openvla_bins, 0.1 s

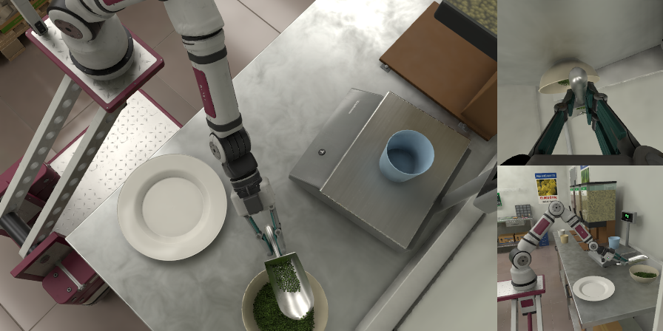R 55 173 987, 38 89 24, 92 -36 -12, 17. Camera 1115, 0 -31 -95

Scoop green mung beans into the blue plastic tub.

135 115 125 129 126 123 0
